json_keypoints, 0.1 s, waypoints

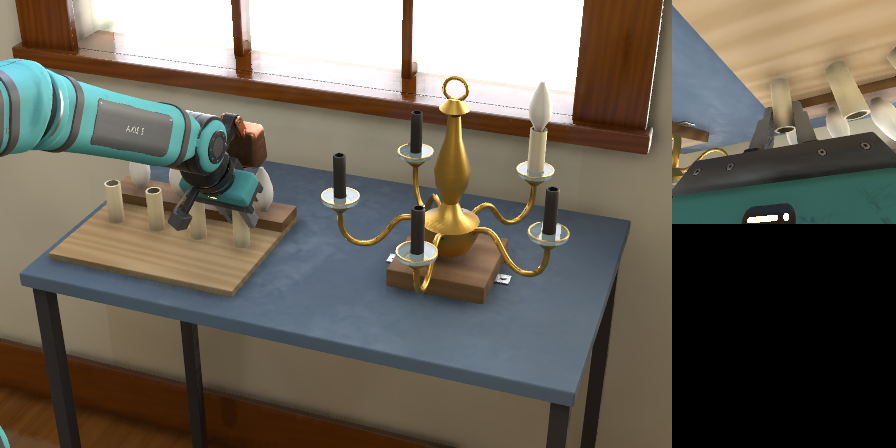R 702 -72 59, 56 -6 -83, 11 99 0, 25. Base. Camera -699 -711 912, 82 28 -49, 32 -95 -1
{"arm": {"points": [635.0, -64.1, 158.6, 699.4, -94.0, 59.3, 704.5, -49.3, 59.3]}, "base": [0.0, 0.0, 0.000]}

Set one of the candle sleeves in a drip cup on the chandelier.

{"arm": {"points": [634.7, -63.4, 158.5, 699.2, -91.5, 59.2, 703.8, -51.7, 59.0]}}
